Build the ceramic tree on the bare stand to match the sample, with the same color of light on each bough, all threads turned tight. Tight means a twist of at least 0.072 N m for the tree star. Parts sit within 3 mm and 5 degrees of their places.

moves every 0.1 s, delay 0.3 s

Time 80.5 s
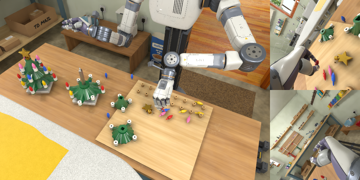C548 R410636485402500482482500598012t515528625i515565625m506544574r490540566l478539559e484687530 L530687390515597480556509582002t515465624i516441625m507455563r490458556l478458551e619633412

L442493507508497516500t501491497e462508505
L441492507508497516500t501489497i501511496e462506506
L441493507508496516500t501488496i502512496
L441494507508496516500t501487496i502513496
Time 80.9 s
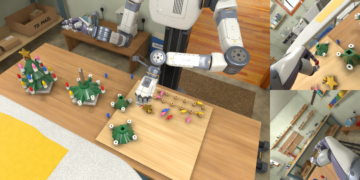C548 R410636485402500482482500598012t515528625i515565625m506544574r490540566l478539559e484687530 L506683393497600491551510586003t515465624i516441625m507455563r490457556l478458551e604637412

L441496507509497516500t501486495i502514495
L442497507508497516500
L441498507508497516500t501487496i502513495e459506518
L440498507508496516500t501488496i502512495e458504520
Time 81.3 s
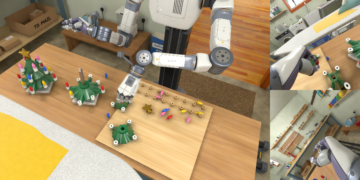C548 R410636485402500482482500598012t515528625i515565625m506544574r490540566l478539559e484687530 L483680396476597501544510589002t515465624i516441625m507455563r490457556l478458551e589640416

L441500507509496516500t501489497i502511496e458502522
L441503508509496517500e458496522
L446507506509496518500t501486495i502514495e461489520
L455511505508496517500t501485495e466489519
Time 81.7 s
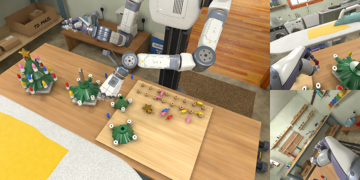C548 R410636485402500482482500598012t515528625i515565625m506544574r490540566l478539559e484687530 L459679399457589511539508592002t515465624i516441625m507455563r490457556l478458551e573642422

L470515503507497513500t502485495e475493516
L485517501504498508500e485497511
L496514498e494499505
Lt501491497i502510497e499500501
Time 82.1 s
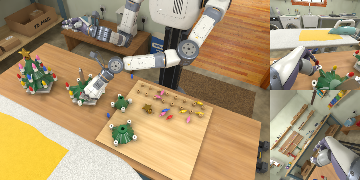C548 R410636486402500482482500598012t515528625i515565625m506544574r490540566l478539559e484687530 L438681402438576519533504594002t515465624i516441625m507455563r490457556l478458551e558639431

Lt501495499i501506499
L501500500
Lm500500501r500501501
Lt500495498i500505498m500500502l501500501
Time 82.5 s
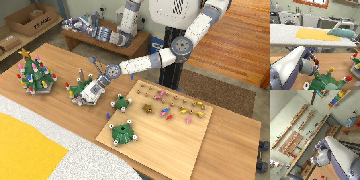C548 R410636485402500482482500598012t515528625i515565625m506544574r490540566l478539559e484687530 L433686403432570520531502595002t515465624i516441625m507455563r490457556l478458551e554639434

L500501500t500497499i500503499m500500503r500501502l501501502
L501503499501500500500m500501503r500501503
L501506499502500500500m500501503l500501502
L502509499t500495499i501505499
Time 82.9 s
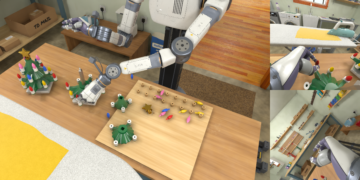C548 R410636486402500482482500598012t515528625i515565625m506544574r490540566l478539559e484687530 L434685403432571520531503595003t515466624i516441625m507455564r490458557l478458551e554639433

L501512500
L500512501
L500511500t500496499
L500507500i500504498r500500501
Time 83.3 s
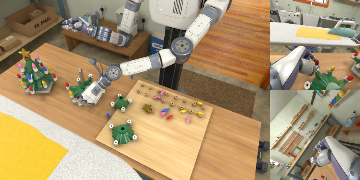C548 R410636486402500482482500598012t515528625i515565625m506544574r490540566l478539559e484687530 L434688402432570521531501595003t515466624i516440625m507456567r490459559l478460554e554639434

hold
Ll501500501
hold
Lt500494499i501506499
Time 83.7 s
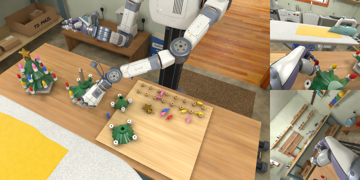C548 R410636486402500482482500598012t515528625i515565625m506544574r490540566l478539559e484687530 L434691403432570521531501595003t515466624i516440625m507456567r490459560l478460554e553641436

Lt500497499i500503499
Lt500501500i500500499l500500499
Lt500503500i500498500
Lt500504500i500496500
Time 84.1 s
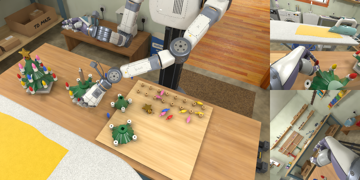C548 R410636486402500482482500598012t515528625i515565625m506544574r490540566l478539559e484687530 L434692403432570521531501595003t515466624i516440625m507456567r490459561l479460555e553641436

hold
Lt500503500m500500501l500500501
Lt500503500
Lt500503500
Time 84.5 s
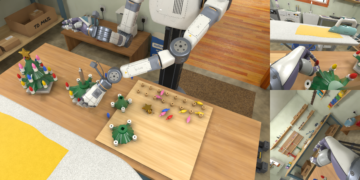C548 R410636485402500482482500598012t515528625i515565625m506544574r490540566l478539559e484687530 L434692402432570521531501595006t515468624i516438625m507456567r490459560l479460554e553641436

L503495499
L508485498
L521478496499500499500m500500501r500500502l500500501e529494474
L538478497499501496500i500499500m500500502l501501502e544494465
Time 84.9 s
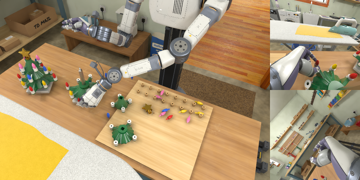C548 R410636486402500482482500598012t515528625i515565625m506544574r490540566l478539559e484687530 L434692402432570521531501595010t515471624i516436625m507456568r490459560l478460555e553641436

L553484499498502494500l501501503e555495463
L560489502498503494500i499499500m499500502r500500502e560497467
L563494503498503494500m499500502l500500502e560496472
L563498504498503494500m500500502r500500502l500500502e559496478
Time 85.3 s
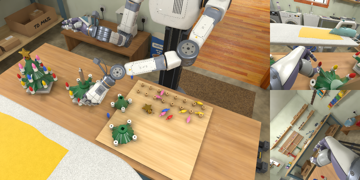C548 R410636486402500482482500598012t515528625i515565625m506544574r490540566l478539559e484687530 L441685402433572521531501595012t515473624i516435625m507456569r490459562l478460556e563640427

L563500504498502494500m500500502e557495483
L563501505498502494500m500500502r500501501
L563502505498502494500m500500502r500501501
L562503505499503494500
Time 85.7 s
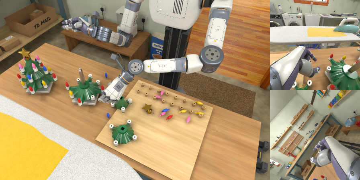C548 R410636485402500482482500598012t515528625i515565625m506544574r490540566l478539559e484687530 L465682402440577520534502594012t515473624i515434625m506457572r490459564l479461559e585639416

L562503504499503494500e555489497
L562504504498502494500e554487500
L563504504498502494500e555485503
L562504505498502494500
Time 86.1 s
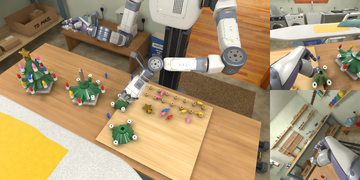C548 R410636485402500482482500598012t515528625i515565625m506544574r490540566l478539559e484687530 L489682404446582519536502593012t515473624i515434625m507457574r490460565l479461560e607637413

L561505505499502494500
L561506505499502494500
L561506505498502495500
L561506505498502495500e552482522
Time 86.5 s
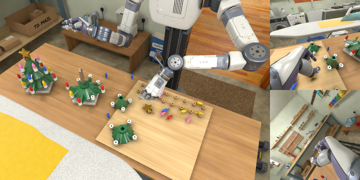C548 R410636485402500482482500598012t515528625i515565625m506544574r490540566l478539559e484687530 L513684405453586518538502592012t515473624i515434625m507457574r490460566l479461560e628632414

L561507505498502494500e549479524
L561507504498502494500e547479528
L561509505498502494500e546480532
L561510505498502494500e542479534
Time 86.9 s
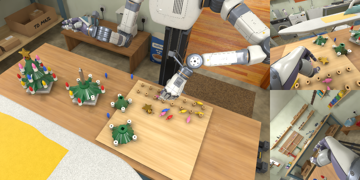C548 R410636485402500482482500598012t515528625i515565625m506544574r490540566l478539559e484687530 L537686407459590516541502591012t515473624i515434625m507457574r490460566l479461560e649627421

L560511505498502494500
L560513505498502494500
L555515505498502494500
L548518504498502494500
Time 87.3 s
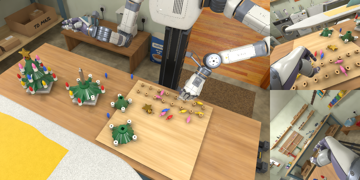C548 R410636485402500482482500598012t515528625i515565625m506544574r490540566l478539559e484687530 L561689409467593515543501590012t515473624i515434625m507457574r490460566l479461560e666619433

L534519502498502495500
L518520501
L505515500
L500509500
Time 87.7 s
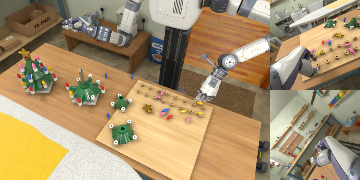C548 R410636486402500482482500598012t515528625i515565625m506544574r490540566l478539559e484687530 L582695411474596512545501589012t515473624i515434625m507457574r490460566l479461560e678612445

hold
L500500500500500499500
hold
hold
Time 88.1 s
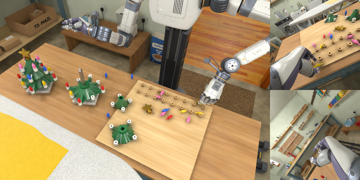C548 R410636485402500482482500598012t515528625i515565625m506544574r490540566l478539559e484687530 L587701411476596512546500589012t515473624i515434625m507457574r490460566l479461560e678612446

L500505500
L500511500
L501514500
L500513500
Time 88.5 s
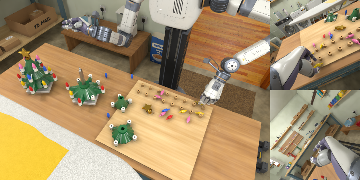C548 R410636485402500482482500598012t515528625i515565625m506544574r490540566l478539559e484687530 L587701411477597512546500589012t515473624i515434625m507457574r490460566l479461560e678612446

L500508500
hold
hold
Lt500496500i500503501
